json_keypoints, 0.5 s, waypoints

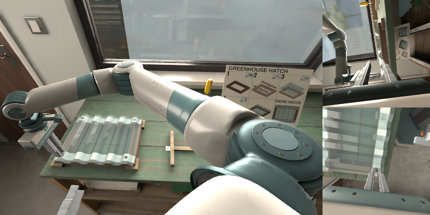R 638 18 74, -3 2 -100, -67 74 4, 11. L 440 30 67, 67 -74 1, 0 -1 -100, 40. Base. Head -45 44. Camera 112 -57 643, 51 -51 -70, -71 -71 0
{"right": {"points": [641.7, 14.5, 193.8, 648.8, 6.1, 73.3, 627.9, 28.9, 74.4]}, "left": {"points": [359.6, 118.7, 66.7, 440.6, 29.9, 37.3, 440.4, 30.3, 97.6]}, "base": [0.0, 0.0, 0.000], "head": [-0.786, 0.768]}

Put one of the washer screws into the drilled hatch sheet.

{"right": {"points": [641.6, 14.0, 193.3, 654.5, -0.6, 72.5, 622.3, 34.6, 74.3]}, "left": {"points": [359.3, 118.8, 66.9, 440.3, 30.1, 37.5, 440.1, 30.4, 97.8]}}
